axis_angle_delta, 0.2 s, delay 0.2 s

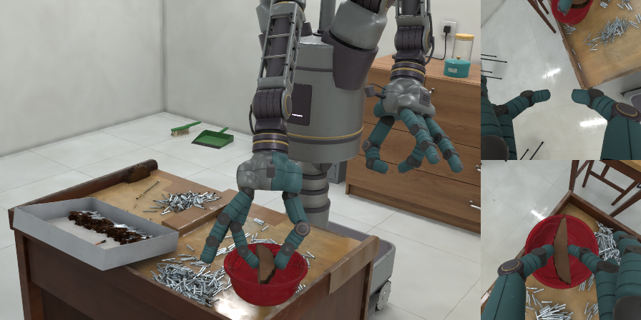R 864 414 91, 43 32 -85, 59 -81 0, 30, tips 0 -31 232, 37 131 229, 0 28 236, -37 131 229. L 522 536 225, 50 18 -85, -33 -86 -38, 45, tips 0 38 208, 37 -164 207, 0 -35 211, -37 -164 207. Camera 1824 1073 757, -74 -57 -35, -62 78 3

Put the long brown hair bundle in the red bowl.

right position: 0.0 0.0 -0.5; gripper: 1.5; thumb: 0.0 0.4 -0.1; index: 0.0 0.9 -0.5; middle: 0.0 -0.8 -0.2; ring: 0.0 0.9 -0.5
left position: 0.0 0.0 0.0; gripper: 4.5; thumb: 0.0 0.1 0.0; index: 0.0 0.0 0.0; middle: 0.0 0.0 0.0; ring: 0.0 0.0 0.0
